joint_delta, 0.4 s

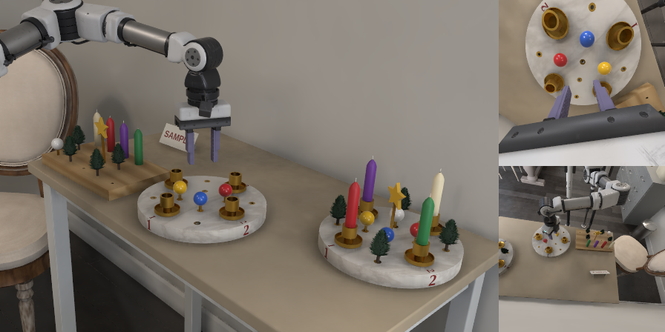R joints -17 105 94 103 77 82 37, 652 -288 121, 1 -1 -100, -85 53 -2, 42. Torso joints 610. Base. Camera -252 -1058 575, 76 54 -37, 59 -80 5

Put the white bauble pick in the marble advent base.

R330514454621481508579500 B500500500
